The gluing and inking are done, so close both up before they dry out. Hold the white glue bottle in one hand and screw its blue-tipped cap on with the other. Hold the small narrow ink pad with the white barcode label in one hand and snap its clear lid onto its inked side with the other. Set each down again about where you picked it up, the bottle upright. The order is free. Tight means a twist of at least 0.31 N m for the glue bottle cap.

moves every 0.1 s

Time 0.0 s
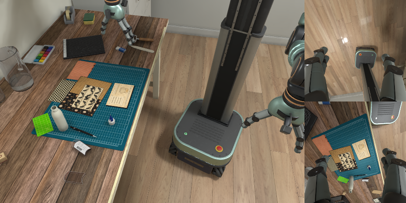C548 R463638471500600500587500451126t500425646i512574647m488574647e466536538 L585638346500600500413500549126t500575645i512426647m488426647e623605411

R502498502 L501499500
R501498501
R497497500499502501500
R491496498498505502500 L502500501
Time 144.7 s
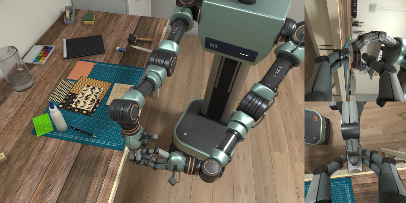C548 R492689359521597492472499404033t500473645i512524646m488523646e511644436 L494691359403500526500400501031t500525645i512477646m488477646e600674404

hold
L512498499t500500501m500499501
R500499502 L523498496
R493498504 L530499494
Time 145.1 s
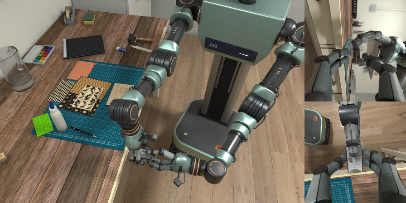C548 R491689359522597492472499404033t500473645i512524646m488523646e511644436 L499690357403500526500400501032t500525646i512477646m488476647e603677405

R486498506500502500500 L530499494
R479499508501509501500 L527499494
R475501509502518501500 L523499495
R476500508503523502500 L514498498
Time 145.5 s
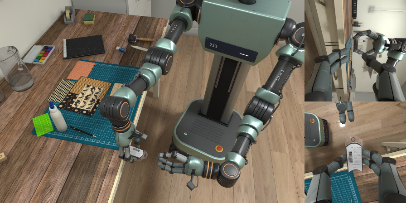C548 R482689361519598491456500410033t500473645i512524646m488523646e507643437 L510691354403500526500400501032t500525646i512477646m488476647e610683406

R477500508503526502500
R478500508503526502500
R477501508502526502500
R477500508502526502500
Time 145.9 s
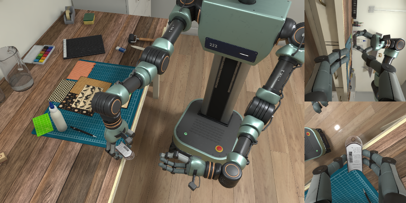C548 R473690364514598489430502429033t500473645i512524646m488523646e503644439 L510691354403500526500400501032t500525646i512477646m488476647e611683406

R477500508501527502500
R477499508501527502500
R477500508501527502500
R477500508500526502500
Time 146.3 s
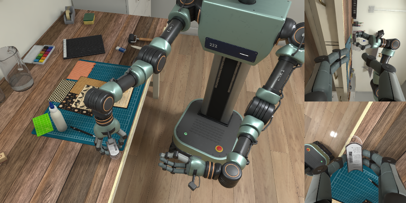C548 R463690366506599487408501461033t500473645i512524646m488523646e500645441 L510691354403500526500400501032t500525646i512477646m488476647e611683406

R478500508499527501500
R478500508499527501500
R478500507499526501500
R478500508498526501500
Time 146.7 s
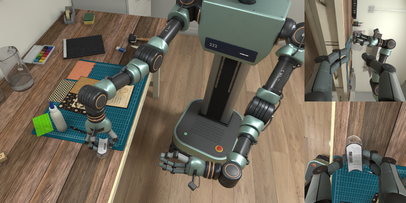C548 R452691369499599485400499504033t500473645i512524646m488523646e497645444 L510691354403500526500400501032t500525646i512477646m488476647e611683406

R477500508498527501500
R478500508497527501500
R478500507497526501500
R478500508496525501500
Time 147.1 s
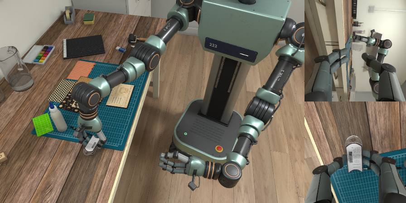C548 R441692372492598483409499541033t500473645i512524646m488523646e494645446 L510691354403500526500400501032t500525646i512477646m488476647e611683406

R479501507496525500500
R483508507497520500500
R490513504498513500500
R496516503499507501500
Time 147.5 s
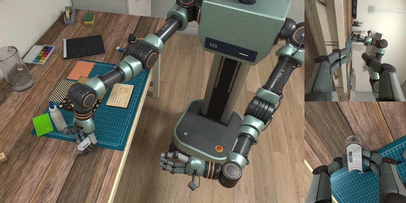C548 R435696374487598482422502563033t500473645i512524646m488523646e491644447 L510691354403500526500400501032t500525646i512477646m488476647e611683406

R500514502
R502510502
R502504501
R502503501
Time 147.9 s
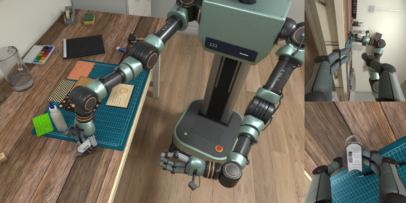C548 R434699374486597482423501563033t500473645i512523646m488523646e492645447 L510690355403500526500400501032t500525646i512477646m488476647e611683406

R502503501500500499500
hold
hold
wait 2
R503502501t500505499i500496499m500496499
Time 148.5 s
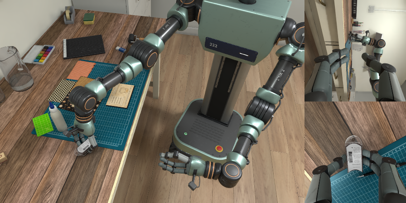C548 R434699374486597482423501564033t500473645i512523646m488523646e491644447 L510690355403500526500400501032t500525646i512477646m488476647e611683406

R503500501t500499500i500499500m500499500
Rt500498500i500502500m500501500
Rt500498500i500503500m500503500
R502500502t500497500i500504500m500504500
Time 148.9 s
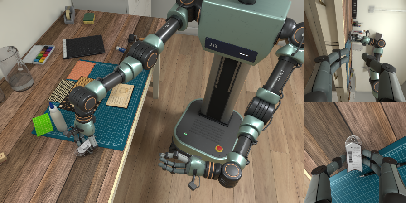C548 R434699374487597482423501564037t500470645i512525646m488524646e492644447 L510690354403500526500400501032t500525646i512477646m488476647e611683406

Rt500497500i500504500m500504500
Rt500498500m500505501
Rt500498500i500505500m500508501
R501497502t500495500i500507500m500514501
R501494502m500515501
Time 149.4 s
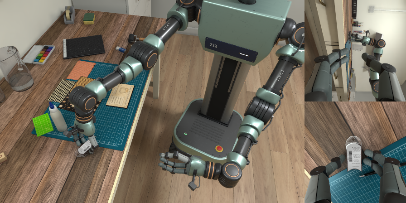C548 R435699374487597482423501563047t500466645i512531647m488530646e492644447 L510690354403500526500400501032t500525646i512477646m488476647e611683406

R501490502m500513501
R503485502i500502500m500502501
R507476504m500497500
R511468508i500501500
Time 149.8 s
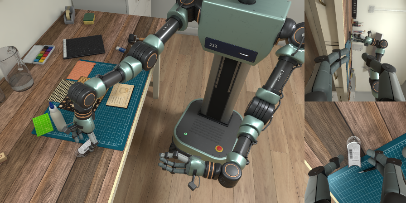C548 R435693374487597482423501563057t500463645i512535647m488539647e492646448 L510691354403500526500400501032t500525646i512477646m488476647e611683406

R517466512m500497500
R521469515
R521474515
R517481512
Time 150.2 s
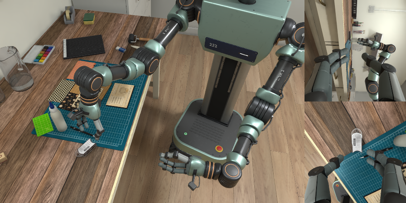C548 R443681379487597481423501563056t500463645i512535646m488536647e493654450 L510690355403500526500400501032t500525646i512477646m488476647e611683406

R510489506
hold
hold
R501499501
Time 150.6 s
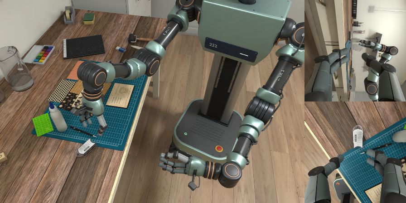C548 R445678381487597482423501563055t500463645i512535646m488536647e494656450 L510691354403500526500400501032t500525646i512477646m488476647e611683406

hold
hold
hold
hold
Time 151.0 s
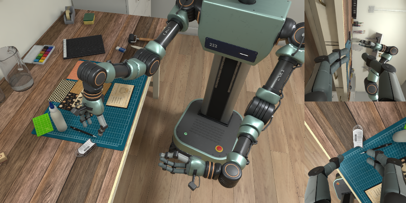C548 R445678381487597482423502563055t500463645i512535646m488536647e494656450 L510690354403500526500400501032t500525646i512477646m488476647e611683406

hold
hold
hold
hold
